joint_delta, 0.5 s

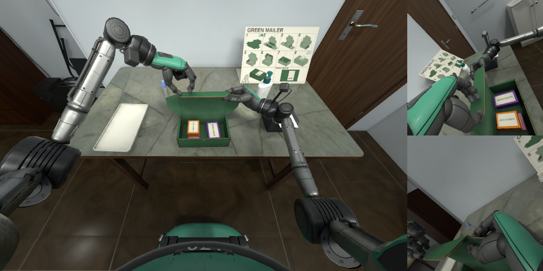R joints 29 12 -2 79 93 -57 9, 603 -86 931, -4 100 -9, 100 5 5, 5, tips 15 35 124, 17 55 124, 4 56 126, -12 56 122, -28 54 110. L joints 59 27 -30 89 78 -84 -29, 553 69 991, -1 -20 -98, -35 92 -18, 20, tips 16 -32 122, 23 -67 124, 6 -68 123, -10 -41 64, -21 -39 58. Torso joints 237. Base. Head 0 45. Camera 137 1 1281, 61 0 -79, 0 -100 0

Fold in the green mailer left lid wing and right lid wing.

R504520492510480498521525t500489500i504515501m500514500r500515500l500518500 L338597686512589576736509t499508503i500498501m501498502r500500501l500500501 B500500500
